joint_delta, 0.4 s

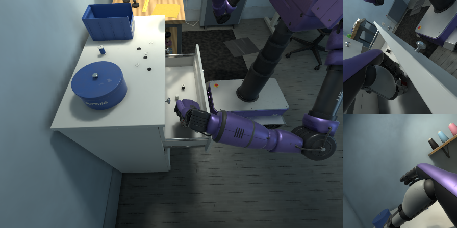R joints 29 15 -23 144 14 -59 85, 655 -33 649, 40 91 -12, 87 -33 37, 168, tips 26 -18 216, 37 182 218, 7 183 219, -22 184 213, -49 181 180. L joints 14 44 -11 101 80 -77 -90, 644 445 32, 31 -4 -95, 13 99 0, 9, tips 26 -61 218, 41 -95 219, 11 -96 219, -17 -75 98, -39 -73 89. Torso joints 373. Camera 704 930 927, 2 -52 -86, -100 2 -3

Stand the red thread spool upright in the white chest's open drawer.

L500500499499499500500531t501512500i501475501m500482500r500502506l500502505
